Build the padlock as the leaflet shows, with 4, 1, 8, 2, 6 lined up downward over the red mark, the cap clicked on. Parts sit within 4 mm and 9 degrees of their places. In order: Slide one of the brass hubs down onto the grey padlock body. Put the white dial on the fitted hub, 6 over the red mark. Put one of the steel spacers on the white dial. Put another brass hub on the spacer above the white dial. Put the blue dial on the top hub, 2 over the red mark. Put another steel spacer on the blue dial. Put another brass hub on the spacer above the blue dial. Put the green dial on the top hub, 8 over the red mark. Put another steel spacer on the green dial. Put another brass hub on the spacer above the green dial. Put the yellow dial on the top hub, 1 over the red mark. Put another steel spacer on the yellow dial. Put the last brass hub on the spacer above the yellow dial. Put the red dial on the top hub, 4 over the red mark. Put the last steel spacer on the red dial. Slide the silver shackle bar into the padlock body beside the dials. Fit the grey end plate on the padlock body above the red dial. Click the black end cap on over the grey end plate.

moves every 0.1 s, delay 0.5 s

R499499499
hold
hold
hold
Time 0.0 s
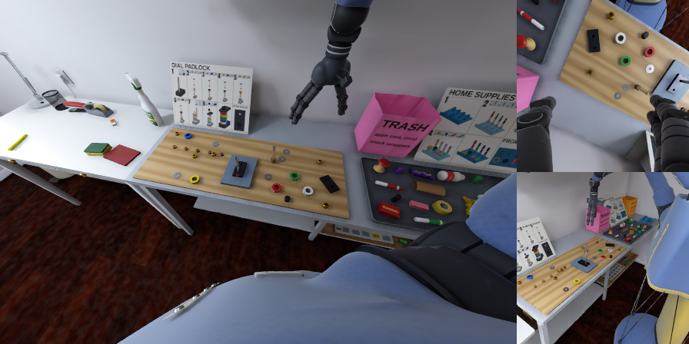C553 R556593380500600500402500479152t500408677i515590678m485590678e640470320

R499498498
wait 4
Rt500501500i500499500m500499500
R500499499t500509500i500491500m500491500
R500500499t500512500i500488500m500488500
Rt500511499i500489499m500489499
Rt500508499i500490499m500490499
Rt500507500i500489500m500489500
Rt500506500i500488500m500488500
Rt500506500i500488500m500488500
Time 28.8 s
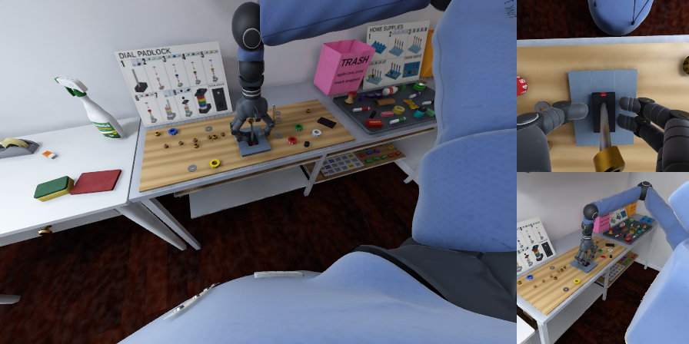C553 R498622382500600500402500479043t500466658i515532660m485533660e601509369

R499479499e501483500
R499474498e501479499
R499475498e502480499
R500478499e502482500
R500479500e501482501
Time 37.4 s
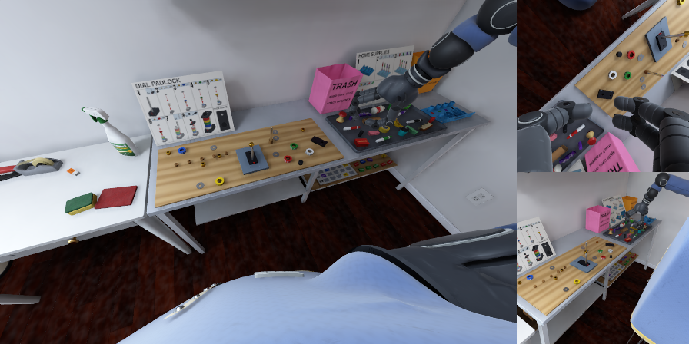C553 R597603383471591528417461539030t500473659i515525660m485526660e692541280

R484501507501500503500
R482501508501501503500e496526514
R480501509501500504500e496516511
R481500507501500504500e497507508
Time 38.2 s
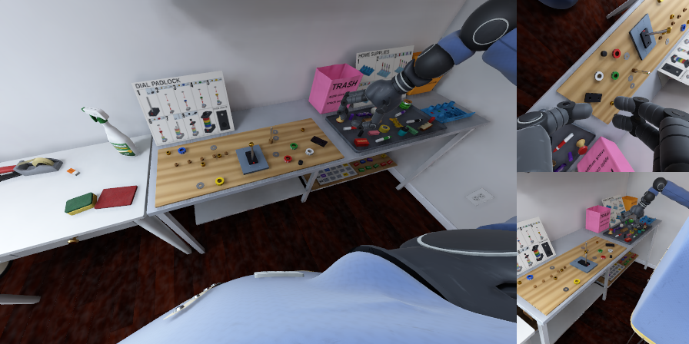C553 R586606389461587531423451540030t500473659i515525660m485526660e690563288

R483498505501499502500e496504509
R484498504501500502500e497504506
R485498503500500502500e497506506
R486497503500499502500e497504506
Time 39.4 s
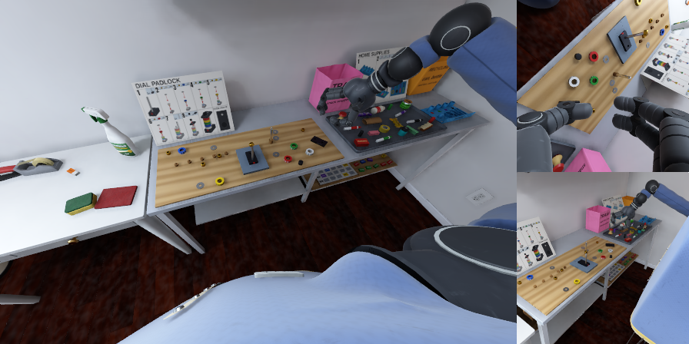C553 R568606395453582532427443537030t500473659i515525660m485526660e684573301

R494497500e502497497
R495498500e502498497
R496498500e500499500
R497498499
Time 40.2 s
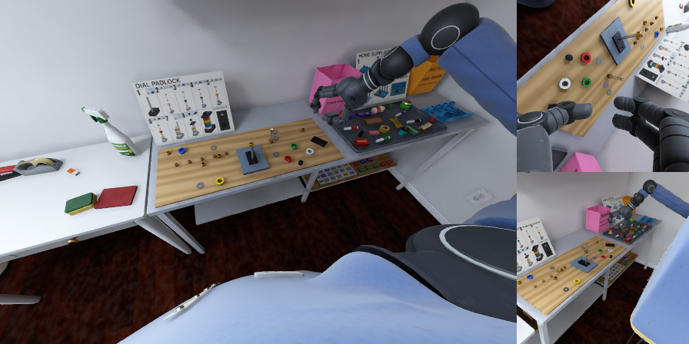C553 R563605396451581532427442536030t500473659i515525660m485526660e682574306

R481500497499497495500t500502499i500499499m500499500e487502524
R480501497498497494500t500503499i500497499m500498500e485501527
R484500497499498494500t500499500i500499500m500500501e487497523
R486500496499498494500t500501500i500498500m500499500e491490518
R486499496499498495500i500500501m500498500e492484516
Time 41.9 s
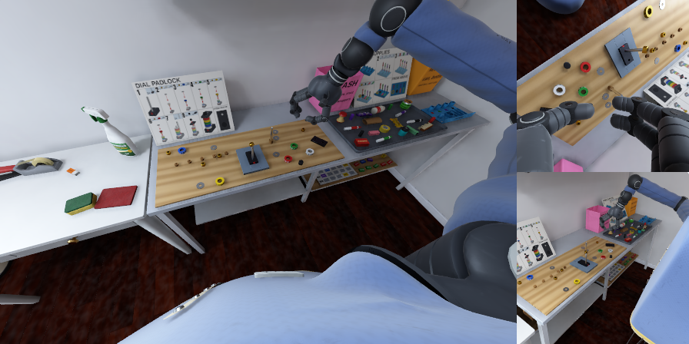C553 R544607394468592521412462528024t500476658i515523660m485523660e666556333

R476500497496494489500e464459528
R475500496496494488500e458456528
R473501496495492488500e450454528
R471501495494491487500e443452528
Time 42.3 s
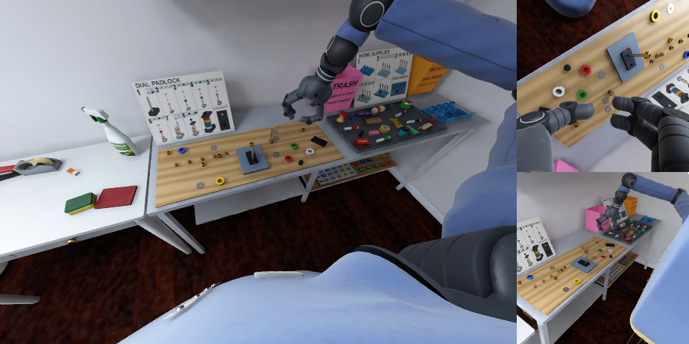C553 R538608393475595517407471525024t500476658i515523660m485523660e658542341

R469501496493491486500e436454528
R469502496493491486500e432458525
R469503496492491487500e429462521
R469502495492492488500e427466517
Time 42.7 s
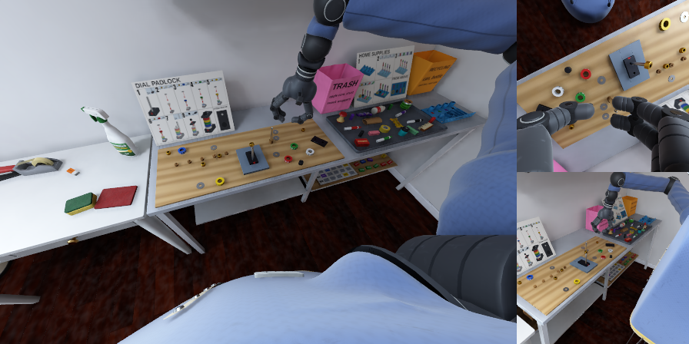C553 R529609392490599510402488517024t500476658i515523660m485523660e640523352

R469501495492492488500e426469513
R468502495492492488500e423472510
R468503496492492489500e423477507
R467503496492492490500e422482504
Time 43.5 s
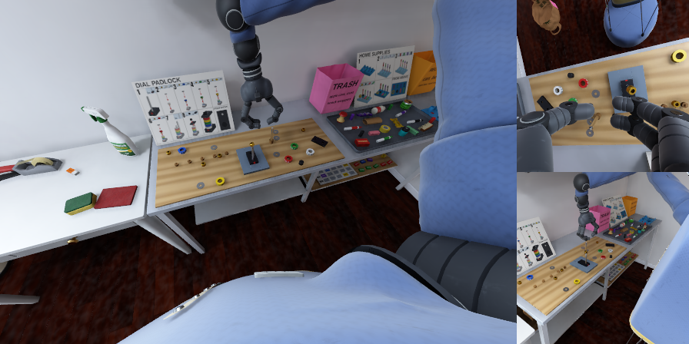C553 R505612389526596489404525490024t500476658i515523660m485523660e580492367

R499523492498498498500e478502499
R505517493e491500499
R505511495e496500499
hold
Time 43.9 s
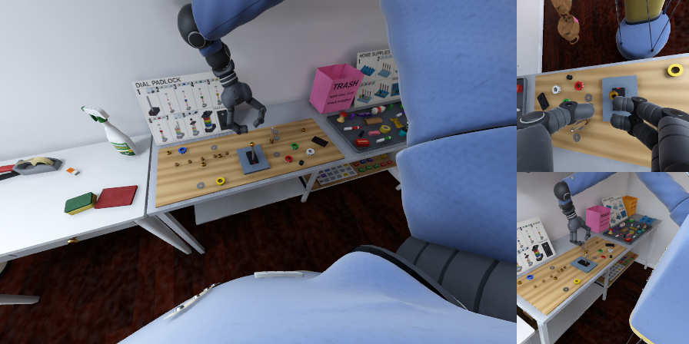C553 R494617386541589480410536477024t500476658i515523660m485523660e549488367

R499500499
hold
hold
hold
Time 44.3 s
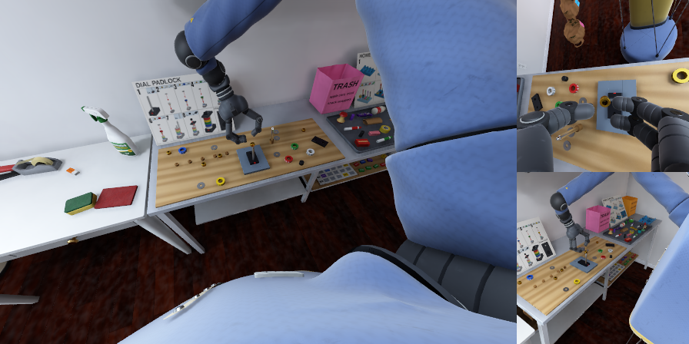C553 R494625384543588479411538475024t500476658i515523660m485523660e542488366

hold
hold
hold
hold
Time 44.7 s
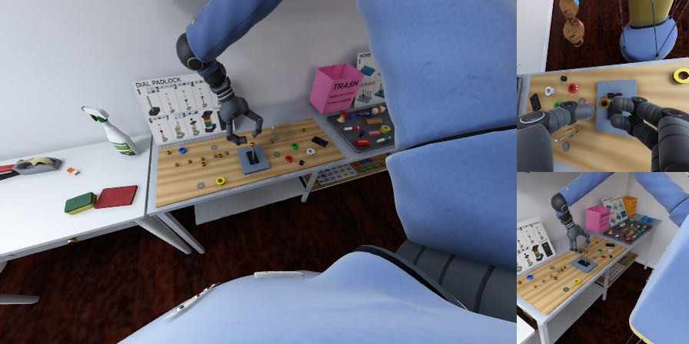C553 R494626384543588479411537475024t500476658i515523660m485523660e543488366

hold
R502505496e495499499
R504511494e492496497
R505513494e494500499
R505511496
R504508497
R503505498
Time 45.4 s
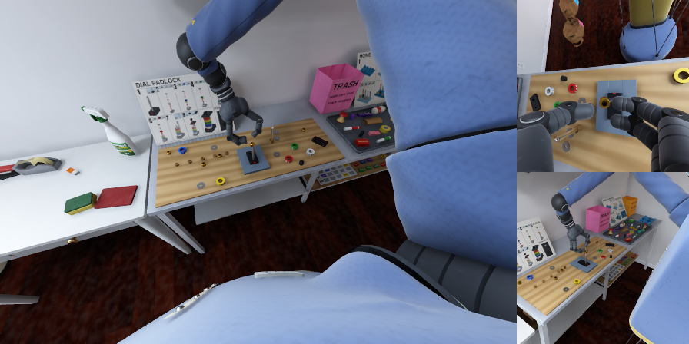C553 R494626384543588479411537475024t500476658i515523660m485523660e542487365

R501502498
hold
hold
hold
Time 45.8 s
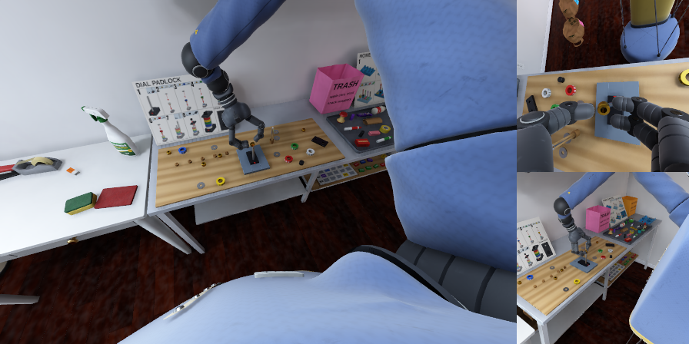C553 R497631382543588479411538475024t500476658i515523660m485523660e542487366

hold
hold
hold
Rt500505500i500495500m500495500
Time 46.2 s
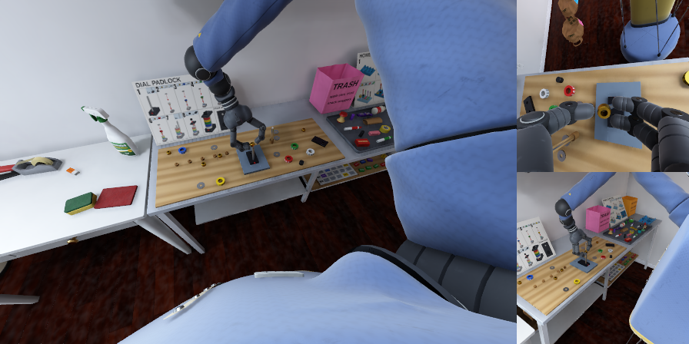C553 R497633382543588479411537475024t500476658i515523660m485523660e542488366

hold
Rm500495500
Rt500503500i500495500m500495500
Rt500503500i500495500m500495500
Rt500503500m500495500
Rt500498500i500495500m500501500
Ri500495501m500501500
Ri500499500
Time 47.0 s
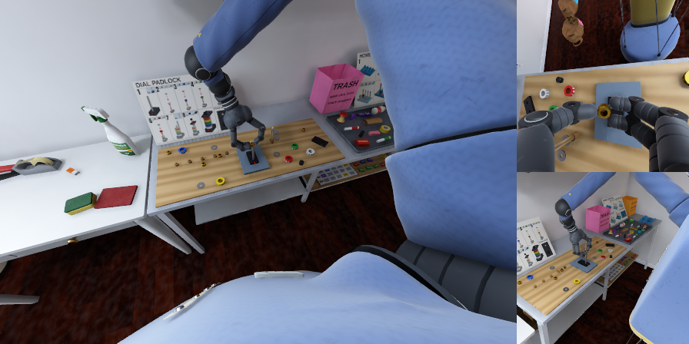C553 R497633382543588479411537475015t500481658i515518660m485518660e542488366

Rt500503499m500497499
Ri500501499
hold
R499497499
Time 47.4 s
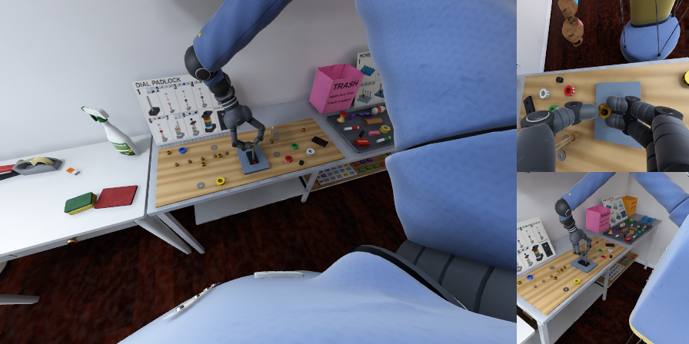C553 R497633382543588479411537475010t500481659i515513660m485515660e542488366

R498495499
R498492499501500502500
R499491500504500507500
R500490500506500512500
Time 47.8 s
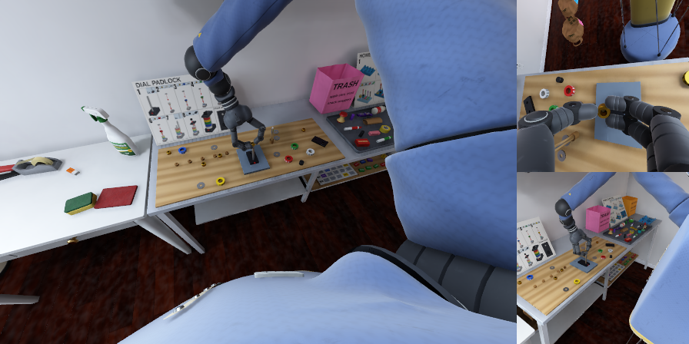C553 R497633382543588479411537475009t500482658i515513660m485515660e542488366

R501491500508500516500
R500493500509500518500
R500494501509501519500t500502499i500499499m500497499e568501496
R499494502508501518500e566509497
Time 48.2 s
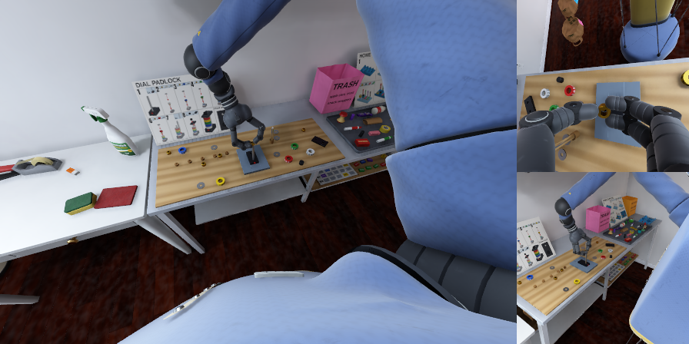C553 R497631382541589480410536475009t500482658i515513660m485515660e547486365

R498495503507500516500t500503499i500498499e563521501
R498496502505500512500i500499500e548523502
R499497501m500497499e526515502
Ri500499500
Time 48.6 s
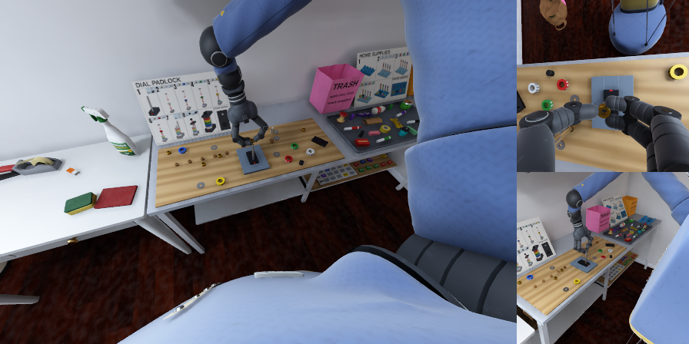C553 R496628383520598491404517478009t500482658i515513660m485515660e572484364

hold
Rm500496498
hold
hold
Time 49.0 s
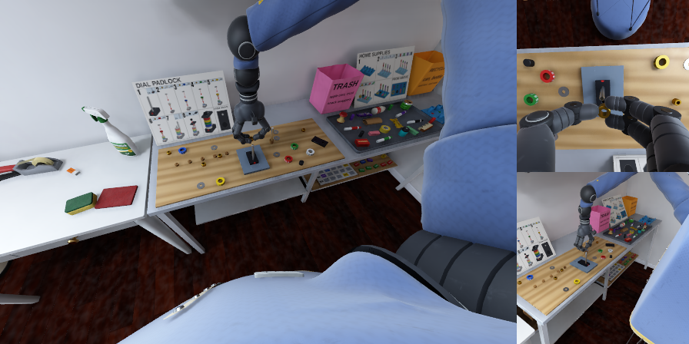C553 R495627385500600499402500479008t500482658i515512659m485514660e590491364

R500499499
hold
hold
hold
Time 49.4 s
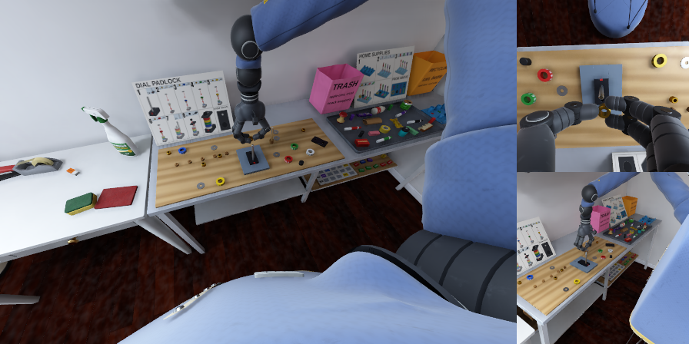C553 R495627384500600499402500479008t500483659i515512660m485514660e591491364

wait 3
R502504495499500497500
R504508491499500494500
R502511492499500494500
R500509495
R501508497
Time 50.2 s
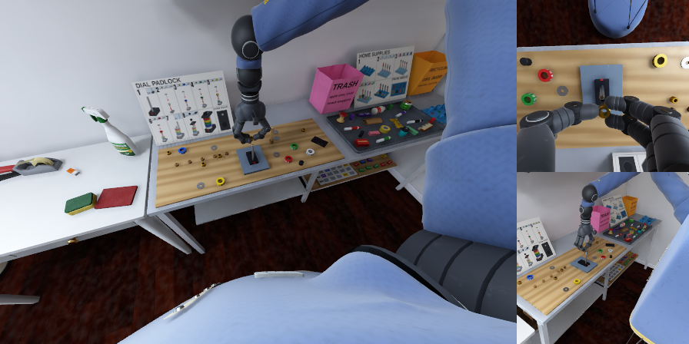C553 R495627385500600499402500479008t500483659i515512660m485514660e591491364

R501506498
R500503498
hold
hold
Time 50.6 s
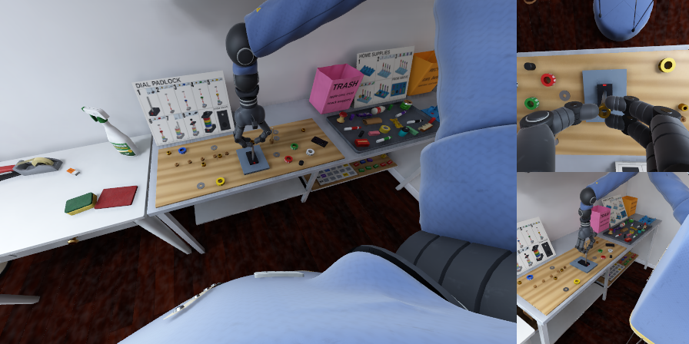C553 R497632382506600498402506479008t500483659i515512660m485514660e586492366

hold
R499509499
R499519499e494513507
R499530499e492519510
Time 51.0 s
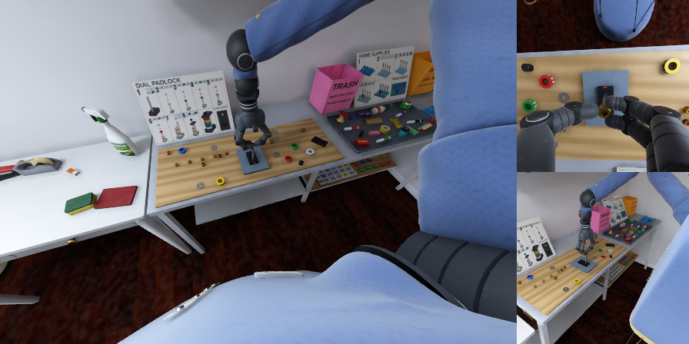C553 R497634382506600498402506479008t500483659i515512660m485514660e585493367

R499534499e498533514
R500535499e505545517
R500531499
R500521499
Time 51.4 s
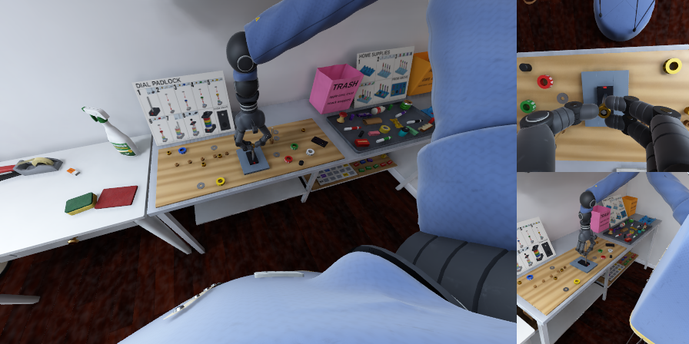C553 R497638382507600498402506479008t500483659i515512660m485514660e584496368

R499511499m500497499
R499504499t500501500m500499500
Rt500499500i500501500m500501500
Rt500498500i500503500m500503500
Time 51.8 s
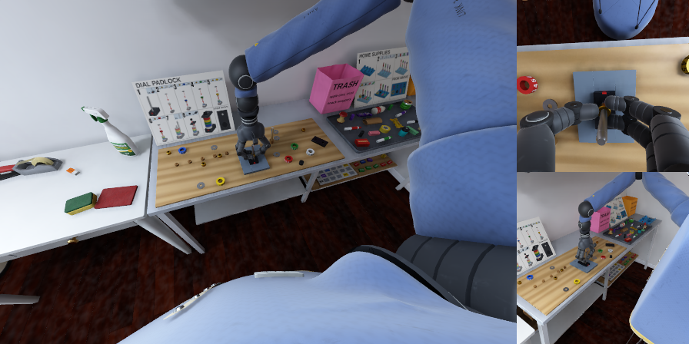C553 R497652382506600497402506479008t500483658i515512660m485514660e584510374

Rt500496500i500504500m500504500
Rt500495500i500505500m500506501
Ri500506500m500507501
Rt500499500m500507502
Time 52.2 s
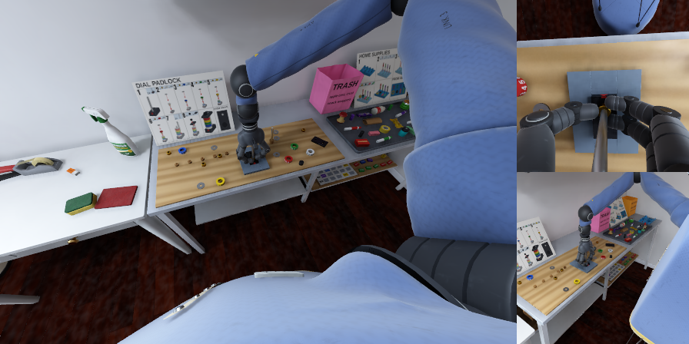C553 R497655382506600498402506479008t500482659i515512660m485514660e584512375

Rm500507502
Rt500501500
Rm500505502
hold
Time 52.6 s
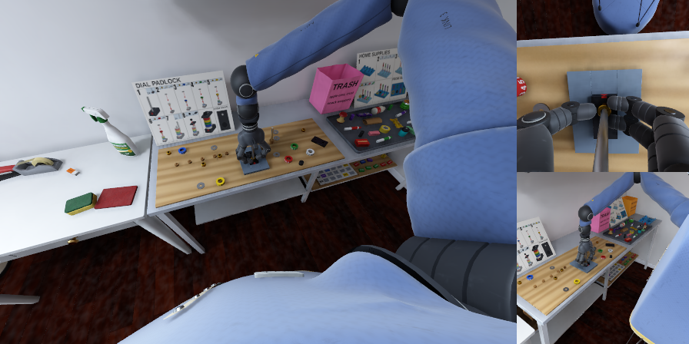C553 R497655382506600498402506479018t500477659i515517660m485517659e584512375

Rm500504503
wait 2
R499490498m500503503
R499479498
R499463499m500499500e505478491
R499452499t500496500i500505500m500502498e506470487
R499448499t500490500i500511500m500507498e508470486
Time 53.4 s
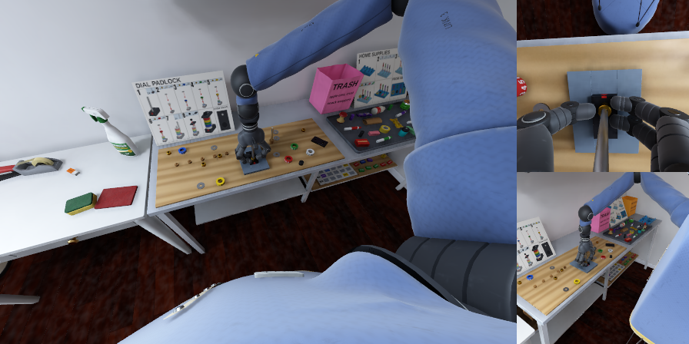C553 R497655382506600498402506479020t500478659i515520660m485521659e584512375

R502454499499499499500m500508499e510476487
R514467502499497500500e518483487
R527481505499495500500
R542493509499492501500
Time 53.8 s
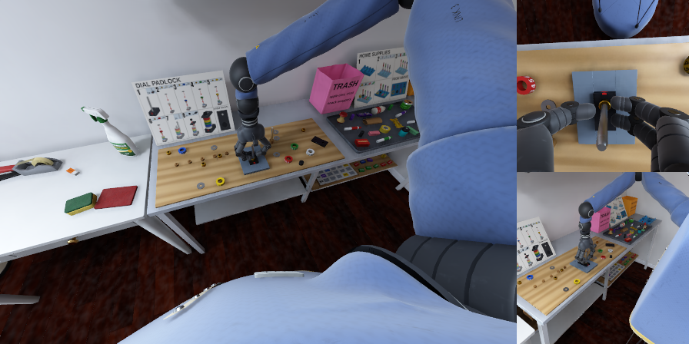C553 R497645382506600498402506479022t500478659i515521660m485523662e586503371

R550502510500489501500e546505486
R553510510500487501500e548507485
R551514510500486501500e548522489
R550519510500486501500e552533490
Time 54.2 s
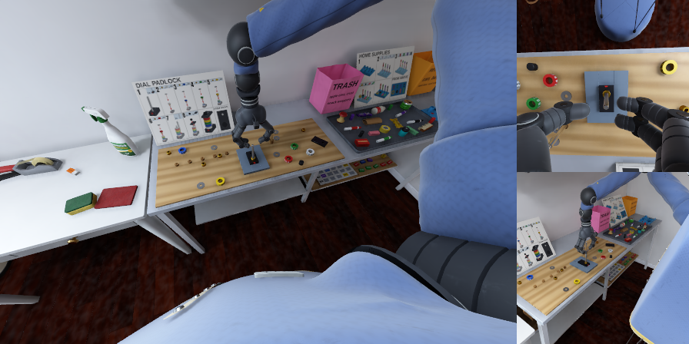C553 R501628383506600498403505476040t500468659i515531660m485531660e595494365

R550522510501485501500
R549523509501485501500
R548522509501486501500e547535484
R548523510501487501500e546539483
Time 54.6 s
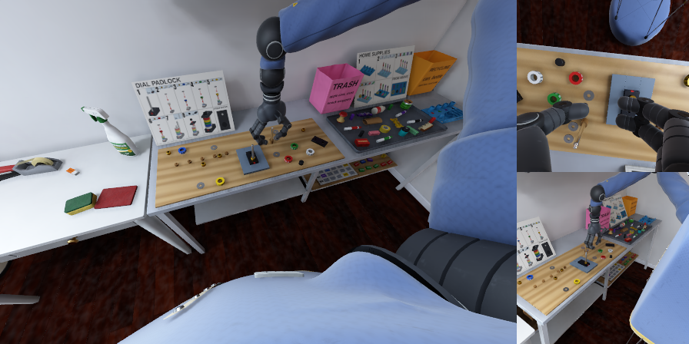C553 R521630387504600498408503461041t500468659i515531660m485531660e614498359

R549523510501488501500e539529481
R543521508501490501500e533523481
R537518506501492501500e530529483
R526515505501495500500e521525489
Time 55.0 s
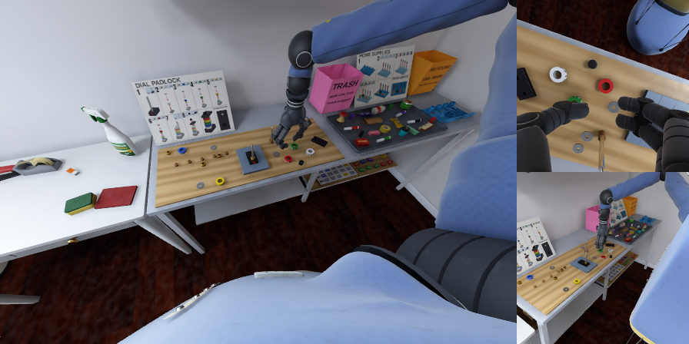C553 R542640392502600499419501442041t500468659i515531660m485531660e634511353

R516511503e512516494
R506505501
hold
hold
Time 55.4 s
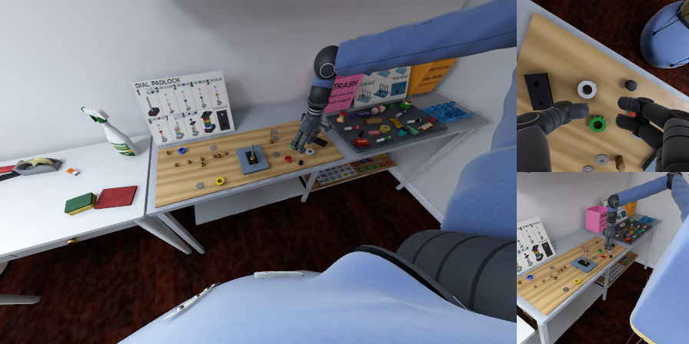C553 R561650396500600499430499429041t500468659i515531660m485531660e649523345

hold
hold
hold
hold
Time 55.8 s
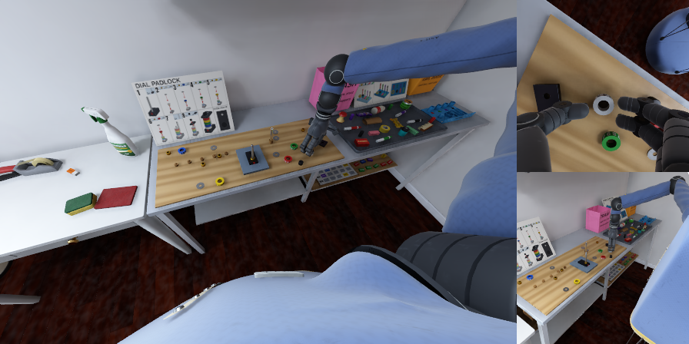C553 R567654397500600500432500427041t500468659i515531660m485531660e652527343

R499504500
R498510501
R498513501
R498512500
R498509499
R499505498
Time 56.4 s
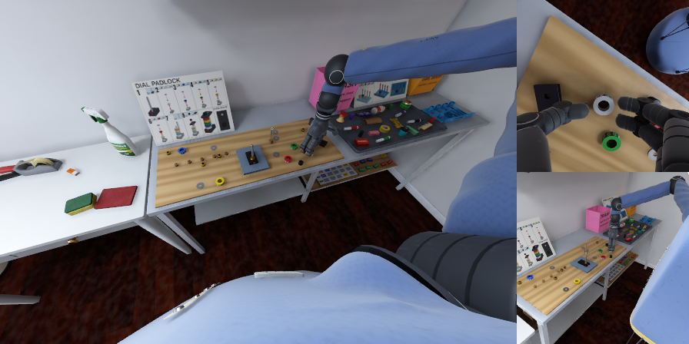C553 R567654397500600500432500427041t500468659i515531660m485531660e652527344

hold
hold
hold
hold
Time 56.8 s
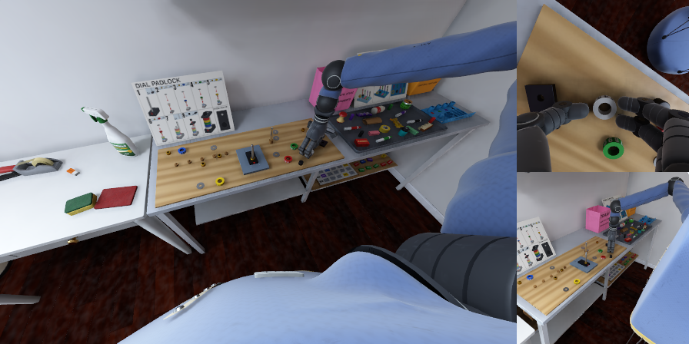C553 R567660398500600500432500427041t500468659i515531660m485531660e650530345

hold
Rt500506500i500495500m500495500
hold
Rm500495500
Rt500503500i500495500m500495500
Ri500495500m500495500
Rt500497500i500495500m500495500
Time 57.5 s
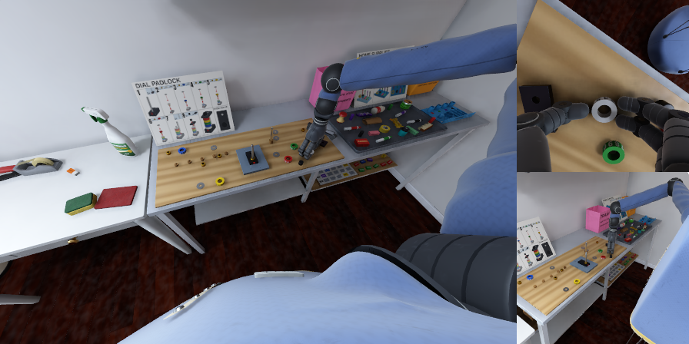C553 R567661398500600500432500427041t500468659i515531660m485531660e651530346

Rt500499500i500500499m500500499
Rt500501499i500500499m500499499
R500497499t500503499
R499491499t500504499i500498500m500498500
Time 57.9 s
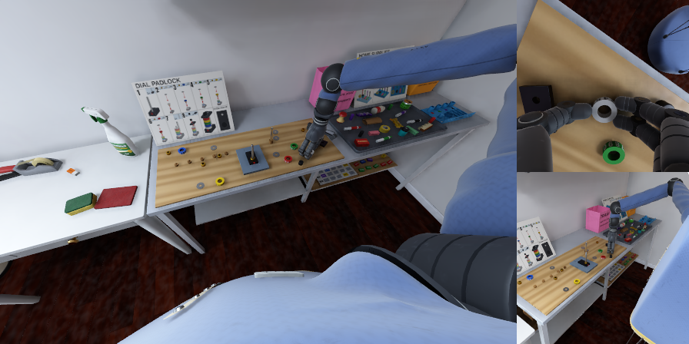C553 R567661398500600500432500427030t500473659i515525660m485525660e651530346

R494483498500503500500
R485476496500509500500e495490502
R473474494500517500500i500497499m500497499e485487509
R461476493500525499500
R455480491499530499500
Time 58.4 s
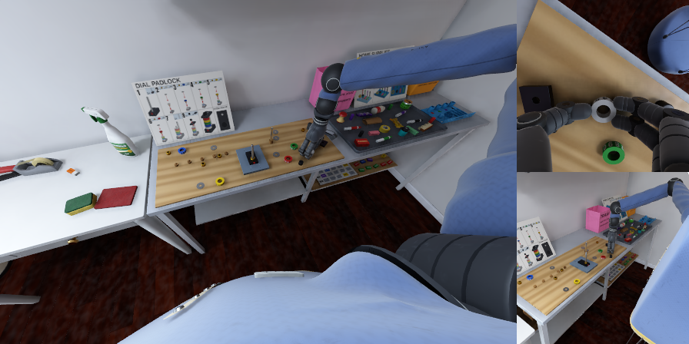C553 R567660398500600500432500427029t500473658i515524660m485524660e651530345

R455482490499532500500
R458482491499532500500e476495517
R461482491500532500500e476492515
R461483491500532500500e475493515
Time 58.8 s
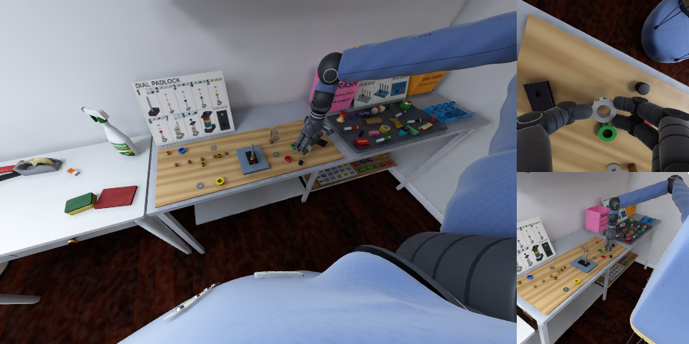C553 R557650396500600500417500445028t500473658i515524660m485524660e645524349

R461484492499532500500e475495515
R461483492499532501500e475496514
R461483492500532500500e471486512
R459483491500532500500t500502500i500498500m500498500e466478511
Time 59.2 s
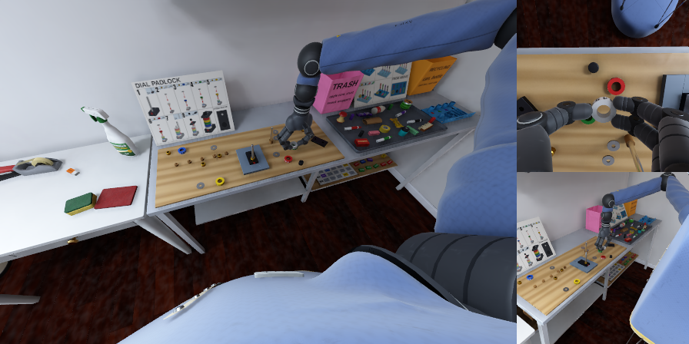C553 R540643393501600500401501488028t500473658i515524660m485524660e634521356

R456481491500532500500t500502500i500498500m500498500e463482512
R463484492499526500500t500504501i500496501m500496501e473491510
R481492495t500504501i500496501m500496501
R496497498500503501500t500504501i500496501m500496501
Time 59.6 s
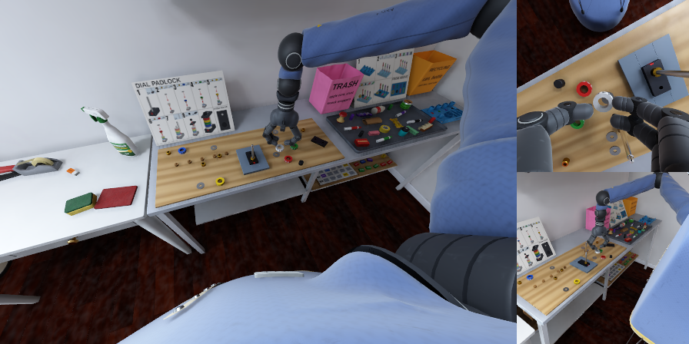C553 R524637389500600500406500534024t500475657i515522659m485522659e622517362

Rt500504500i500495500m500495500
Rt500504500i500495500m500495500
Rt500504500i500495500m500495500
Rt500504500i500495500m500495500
